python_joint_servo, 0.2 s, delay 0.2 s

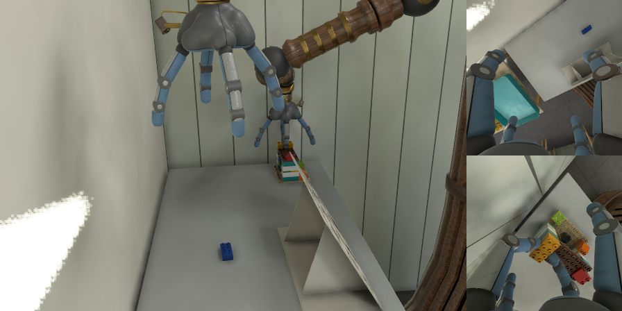R joints 15 67 110 101 117 76 -17, 281 -739 117, 0 0 -100, 28 96 0, 26, tips 0 -23 178, 116 0 177, 0 22 177, -115 0 177. L joints 32 98 -83 82 97 -98 141, 773 153 550, 0 0 -100, 0 -100 0, 195, tips 0 110 179, 110 0 179, 0 -110 179, -110 0 179. Torso joints 484. Camera 964 912 769, -25 -90 -37, -96 28 -5
right.servo_j([0.267, 1.173, 1.916, 1.756, 2.045, 1.335, -0.294])
right.gripper.move(0.026)
right.move_thumb(0.000, -0.023, 0.178)
right.move_index(0.116, 0.000, 0.177)
right.move_middle(0.000, 0.022, 0.177)
right.move_ring(-0.115, 0.000, 0.177)
left.servo_j([0.560, 1.714, -1.444, 1.423, 1.694, -1.715, 2.452])
left.gripper.move(0.195)
left.move_thumb(0.000, 0.110, 0.179)
left.move_index(0.110, 0.000, 0.179)
left.move_middle(0.000, -0.110, 0.179)
left.move_ring(-0.110, 0.000, 0.179)
torso.move(0.484)

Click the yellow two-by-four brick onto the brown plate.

right.servo_j([0.263, 1.181, 1.910, 1.772, 2.039, 1.344, -0.308])
right.gripper.move(0.031)
right.move_thumb(0.000, -0.026, 0.178)
right.move_middle(0.000, 0.026, 0.177)
left.servo_j([0.562, 1.715, -1.443, 1.426, 1.695, -1.715, 2.454])
